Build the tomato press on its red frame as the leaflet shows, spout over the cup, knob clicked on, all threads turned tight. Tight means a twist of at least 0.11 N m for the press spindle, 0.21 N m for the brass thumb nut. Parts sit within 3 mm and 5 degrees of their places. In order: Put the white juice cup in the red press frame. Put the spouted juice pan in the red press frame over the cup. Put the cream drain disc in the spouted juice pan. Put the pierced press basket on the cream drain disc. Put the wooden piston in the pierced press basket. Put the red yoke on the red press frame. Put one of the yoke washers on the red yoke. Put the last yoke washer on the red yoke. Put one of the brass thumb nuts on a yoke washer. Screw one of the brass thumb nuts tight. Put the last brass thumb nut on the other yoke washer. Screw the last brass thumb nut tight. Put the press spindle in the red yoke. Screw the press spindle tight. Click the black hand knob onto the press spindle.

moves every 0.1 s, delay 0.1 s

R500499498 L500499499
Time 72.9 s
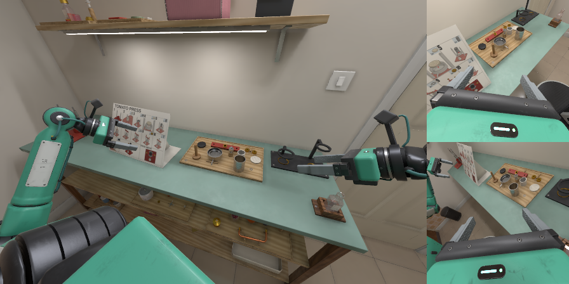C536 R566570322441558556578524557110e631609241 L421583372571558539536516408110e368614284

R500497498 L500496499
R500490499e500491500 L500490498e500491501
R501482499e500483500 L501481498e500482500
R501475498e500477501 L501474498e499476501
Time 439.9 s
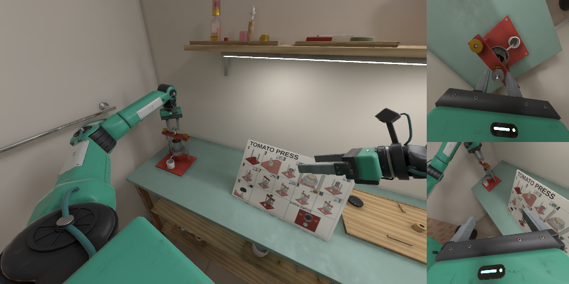C536 R566569322441558556578525557110e631609240 L444608428500600500403500475033e397571349

L501498498500496500500
L501499498500476500500
L500499498500455500500
L500499498500445500500
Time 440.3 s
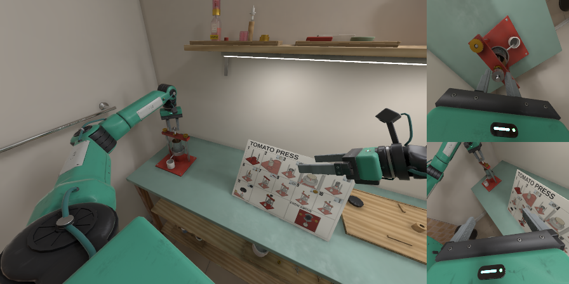C536 R566569322441558556578524557110e631609240 L444608428500600500411500454033e397572349

L500499498500443500500
L500498499500443500500
L500498499500443500500
L501499498500443500500
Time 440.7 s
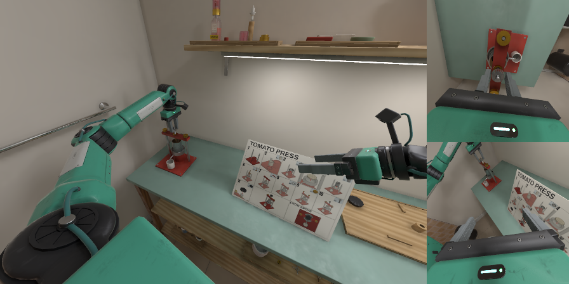C536 R566569322441558556578524557110e631609240 L443607428500600500474500404033e397573349

L500499498500442500500
L500498498500442500500
L500498498500443501500
L500499499500443501500
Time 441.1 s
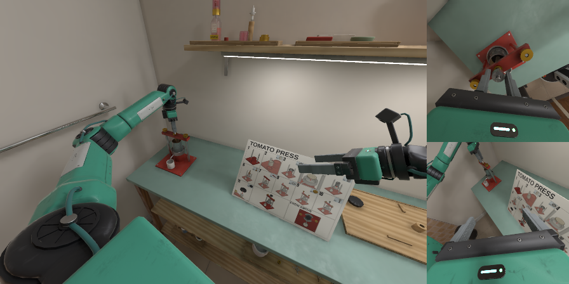C536 R566569322441558556578524557110e631609240 L444608428500600499555500416033e398574350

L500499499501443500500
L500498498501443500500
L500498498500442500500
L501498499500442500500
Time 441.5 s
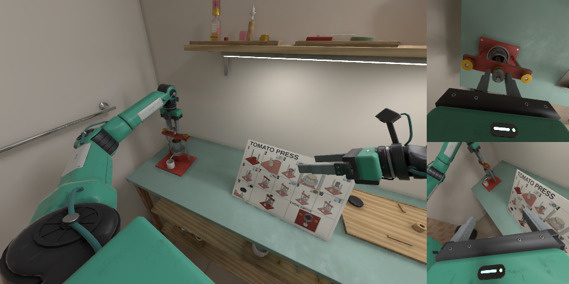C536 R566569322441558556578524557110e631609240 L443607428500600500599500484033e398575349

L501499499500443500500
L500499498500443500500
L500499498500443500500
L500498498500443500500
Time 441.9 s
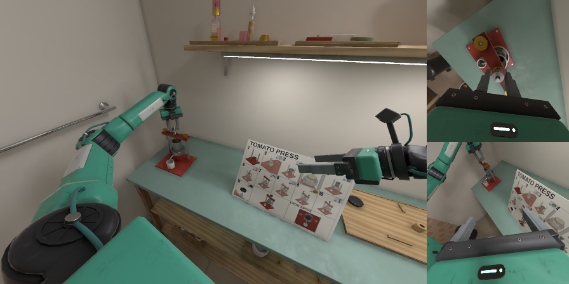C536 R566569322441558556578525557110e630609240 L443608428500600500578500563033e398576350

L501498498500443500500
L501499498500443500500
L500499499500446500500
L500498499500466501500
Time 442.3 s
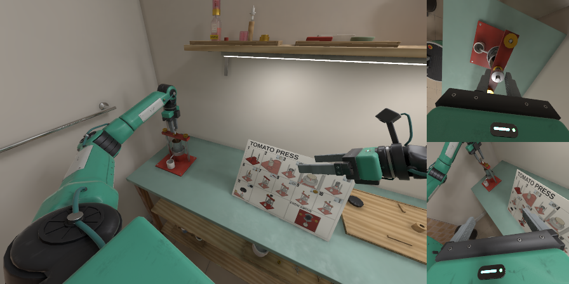C536 R566569322441558556578525557110e630609240 L444608428500600500506500600033e399578350

L500498498500487501500
hold
hold
hold
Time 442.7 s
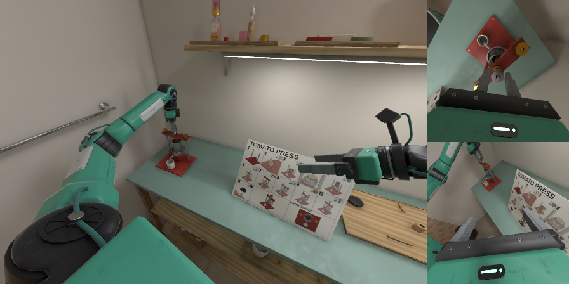C536 R566569322441558556578524557110e631609240 L444608428499600500485500599033e399578350

L500499499
L500499499500500500481
hold
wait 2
L500498499501512500500
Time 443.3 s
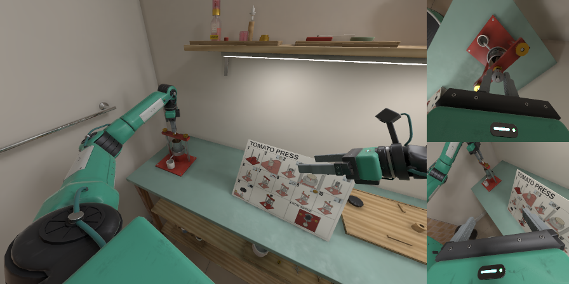C536 R566569322441558556578524557110e630609241 L444608428499600499485500599026e399578350

L500498499500535500500
L500499499500551500500
L500499499500557499500
L500499499500557500500
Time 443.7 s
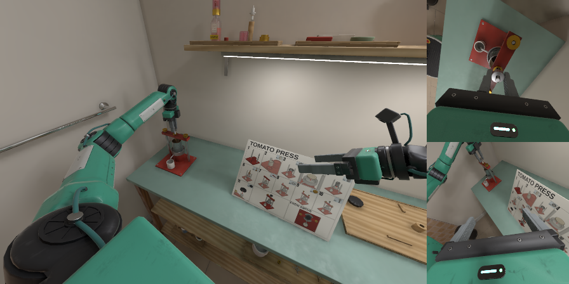C536 R566569322441558556578525557110e630609241 L443608428499600500538500593026e399577350

L500499499500557500500
L500499499500557500500
L500499498500558500500
L500499498500558500500
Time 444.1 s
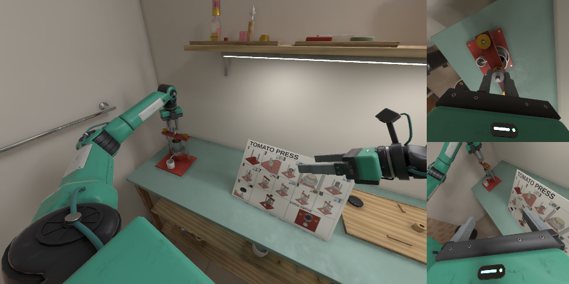C536 R566569322441558556578524557110e630609241 L444608428500600500594501534026e398575350

L500499498500557500500
L500499498500557500500
L500499498500557500500
L500499498500558500500
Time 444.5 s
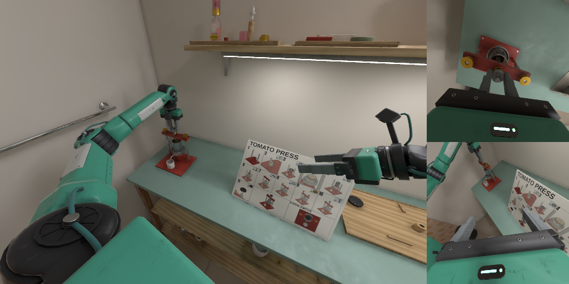C536 R566569322441558556578525557110e630609241 L444608428500600500588500453026e397574349

L500499499500558500500
L500499499500557500500
L499499499500557500500
L499499499500557500500
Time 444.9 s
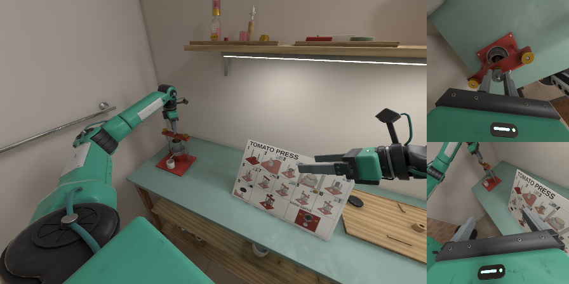C536 R566569322441558556578524557110e630609241 L444608428500600500524500403026e397573349

L499499499500557500500
L499499499500557500500
L499499499500558500500
L500499499500558500500
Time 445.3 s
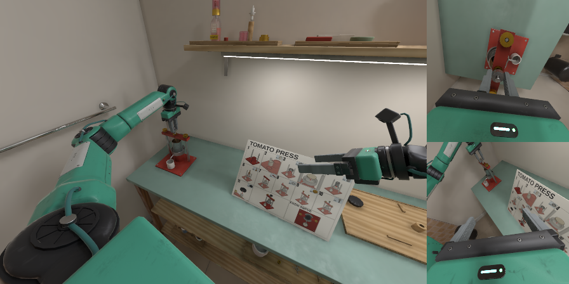C536 R566569322441558556578525557110e630609241 L444608428500600500444500417026e397573349

L500499499500557500500
L500499499500544500510
L500499499500523500507
hold
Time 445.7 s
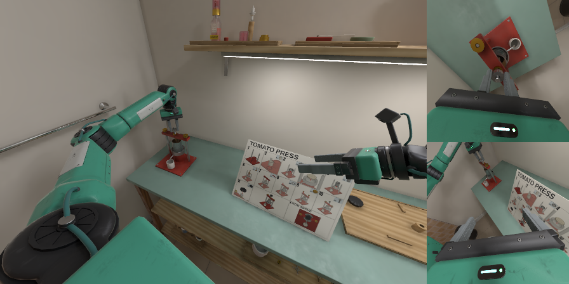C536 R566569322441558556578524557110e630609241 L444608428500600500404500473034e397572349

hold
L501498498500487500500
L500498498500465501500
L500498499500449501500
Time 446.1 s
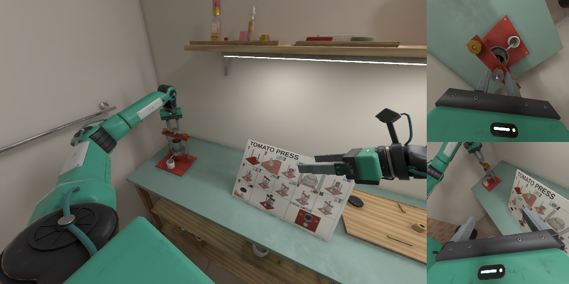C536 R566569322441558556578524557110e631609240 L444608428500600499407500463033e397572349

L501498499501443500500
L500499498501442500500
L500499498500443500500
L500498499500443500500
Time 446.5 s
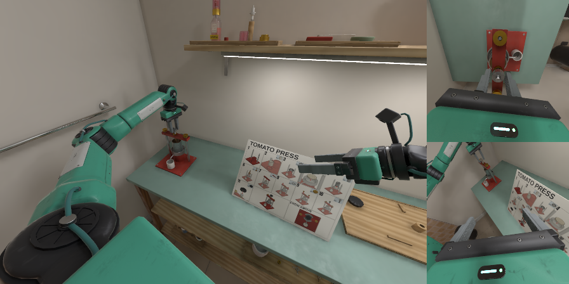C536 R566569322441558556578525557110e631609240 L443608428499600500464500407033e397573349

L500498499501443500500
L500499498501442500500
L500499498500442500500e502500501
L500498498500443500500
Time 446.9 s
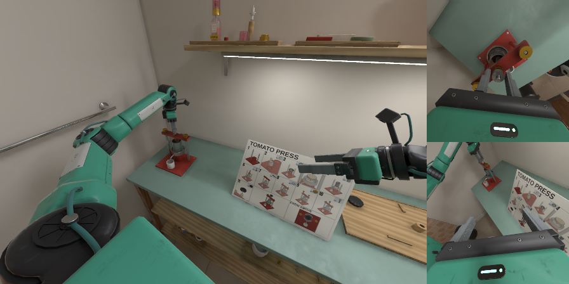C536 R566569322441558556578525557110e631609240 L444608428500600500546500411033e397574349

L500498499500443500500
L500499498500443500500
L501498498501443500500
L501498498501443500500
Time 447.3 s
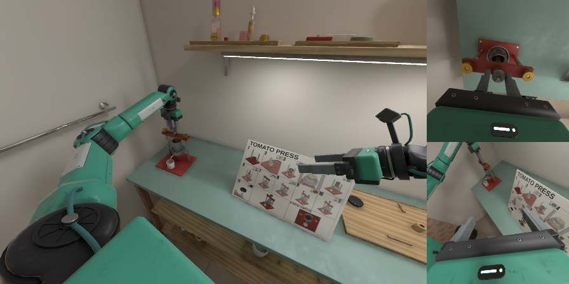C536 R566569322441558556578525557110e631609240 L443608428500600500597500474033e397574349

L500498499500442500500
L500499499500442500500
L500499499500443500500
L501499498500443500500
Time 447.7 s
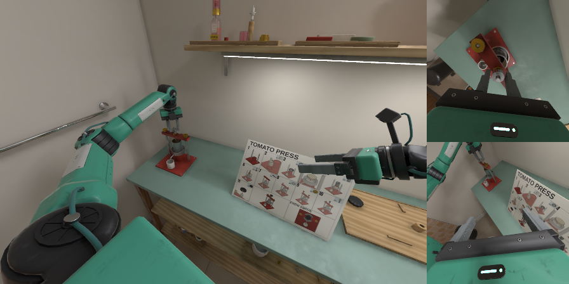C536 R566569322441558556578524557110e631609241 L443608428500600500584500555033e398576349

L501498498500443500500
L500499498500443500500
L500498498500443500500
L500498498500455500500
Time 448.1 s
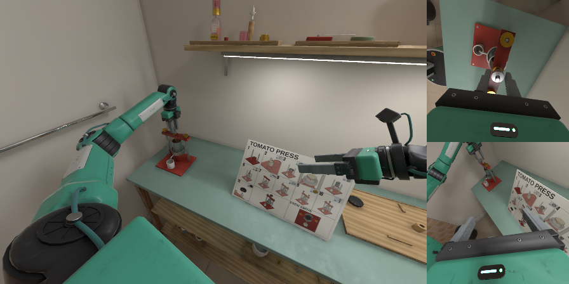C536 R566569322441558556578525557110e631609241 L443608428500600500516500599033e398577350

L501498499500477500500
L500499499
hold
hold
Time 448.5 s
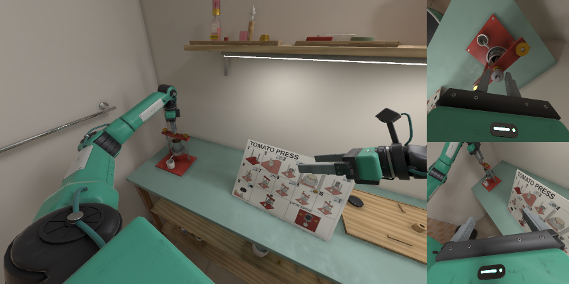C536 R566569322441558556578525557110e630609241 L444608428500600500485500599033e399577350

hold
L500498498500500500481
hold
hold
hold
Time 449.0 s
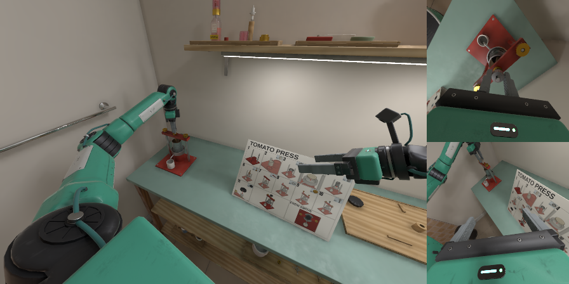C536 R566569322441558556578524557110e631609241 L443608428500600500485500599026e399577350

L501499499501504500500
L501499499501522500500
L501499499500542500500
L500499499500552500500
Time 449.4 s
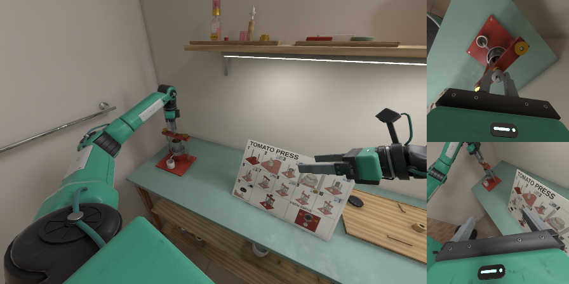C536 R566569322441558556578524557110e631609241 L444608428500600500506500600026e399577350

L500499499500553500500
L500499499500553500500
L500499498501554500500
L500499498500554500500
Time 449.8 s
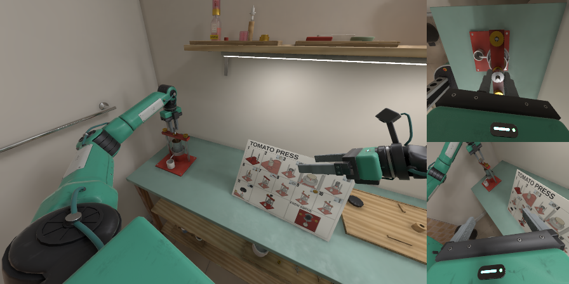C536 R566569322441558556578525557110e630609241 L443608428500600500575500567026e398576350

L500499498500554500500
L500499498500554500500
L500499498500554500500
L500499498500554500500
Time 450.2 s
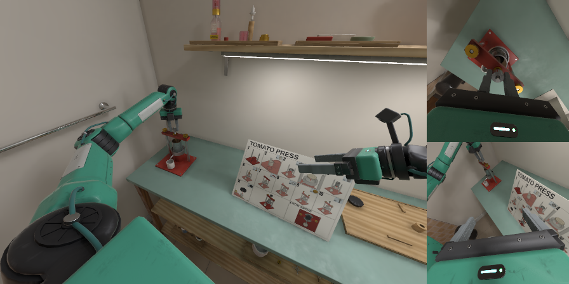C536 R566569322441558556578525557110e630609240 L444608428500600500600500494026e397575349

L500499498500554500500
L500499498500553500500
L499499498500552500500
L499499498500544500500
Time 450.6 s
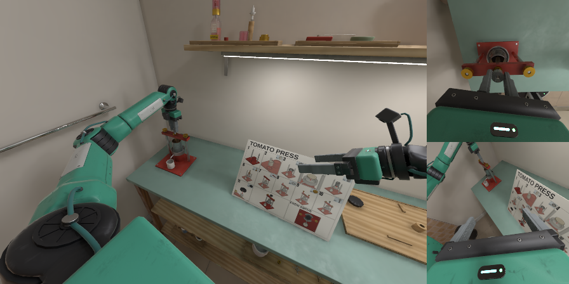C536 R566569322441558556578525557110e630609241 L444609428500600500567500425026e397574349

L499499498500534500500
L499499499500529500500
L499499499500528500500
L499499499500528500500
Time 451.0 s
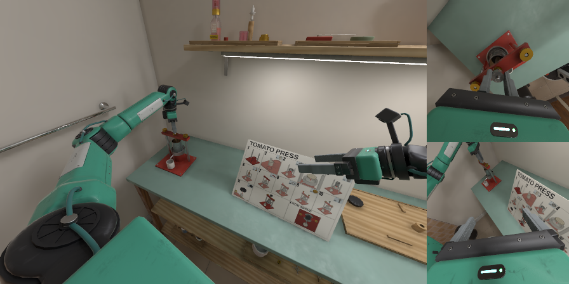C536 R566569322441558556578525557110e630609241 L444609428500600500521500402026e397573349

L499499499500528500500
L499499499500527500500
L499499499500528500500
L499499499500528500500
